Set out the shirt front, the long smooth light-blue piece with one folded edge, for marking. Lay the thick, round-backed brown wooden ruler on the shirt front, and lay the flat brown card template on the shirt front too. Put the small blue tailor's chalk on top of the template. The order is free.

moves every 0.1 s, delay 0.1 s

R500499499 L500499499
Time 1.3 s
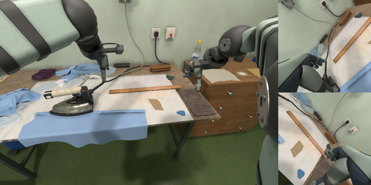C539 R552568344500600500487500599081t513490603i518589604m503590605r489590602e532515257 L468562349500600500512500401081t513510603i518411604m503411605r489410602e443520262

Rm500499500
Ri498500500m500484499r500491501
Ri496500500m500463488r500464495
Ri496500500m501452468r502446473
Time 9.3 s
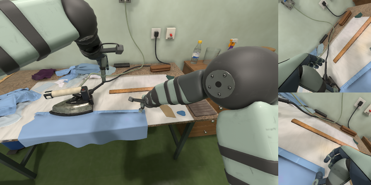C539 R502620358466594506516500599016t514517591i514556592m505537562r492534555e538527283 L468562349500600500512500401081t513510603i518411604m503411605r489410602e443520261

Rt500504500i500495500
Rt501504500i501495500
Rt501504500i501495500
Rt501504500i501495500
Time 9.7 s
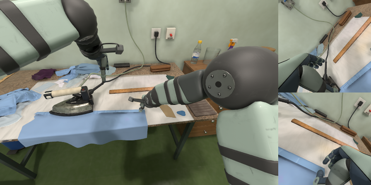C539 R502620358466594506516500599010t514521591i515551592m505537562r492534555e538527283 L468562349500600500512500401081t513510603i518411604m503411605r489410602e443520261

Rt500504500i500495500
Rt500504500i500495500
Rt500504500i501495500
Rt500504500
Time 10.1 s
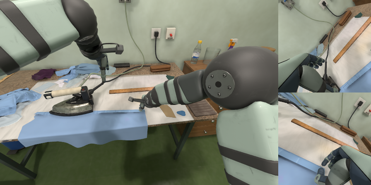C539 R502620358466594506516500599002t515527591i516544592m505537562r492534555e538527283 L468562349500600500512500401081t513510603i518411604m503411605r489410602e443520261

Ri500500499
R504498500501492499500t500499500i499509500
R511498501503481497500t500494500i498513500
R517498502504475496500t499491501i498514500
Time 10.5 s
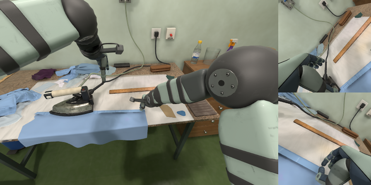C539 R504619359467594503503498600004t515527591i515550592m505537562r492534555e542527284 L468562349500600500512500401081t513510603i518411604m503411605r489410602e443520262

R518497502504473497500t499489500i498513500
R518497502504472497500t498489500i498512500
R517497502504472496500t498489501i498512500
R517496502505472496500t499488504i499511504
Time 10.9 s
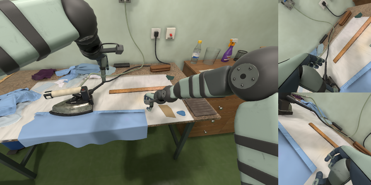C539 R511619360472596497467493594022t513516591i513563592m505537562r492534555e552529287 L468562349499600500512500401081t513510603i518411604m503411605r489410602e443520261

R516497502505472496500t500488507i500510507
R516497502504473496500t500490508i500507508
R517497502504472496500i500506506
R517496502504472496500
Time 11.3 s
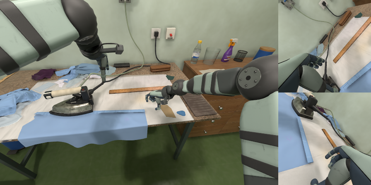C539 R519617361480598494432490572041t513503599i513576599m505537562r492534555e561533291 L468562349500600500512500401081t513510603i518411604m503411605r489410602e443520261

R517497502504473496500t500499501
R516497501504473496500
R516497501504472496500
R516497501504472496500
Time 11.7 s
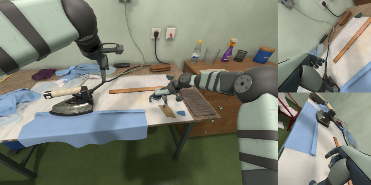C539 R526616362488599494408492538044t513501600i512578601m505537562r492534555e566541296 L468562349499600500512500401081t513510603i518411604m503411605r489410602e443520261

R516497501504472496500
R517499501504473496500
R519503501504473496500
R520506501503477497500
